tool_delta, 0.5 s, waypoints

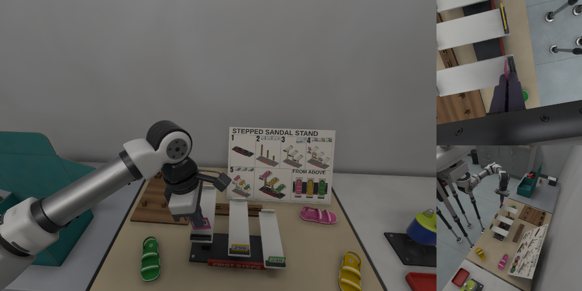R -47 419 309, 18 98 -1, -5 0 -100, 2. Base. Camera 673, 0 56 83, 100 0 0

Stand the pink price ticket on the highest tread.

R498504507499500503498 B500500500
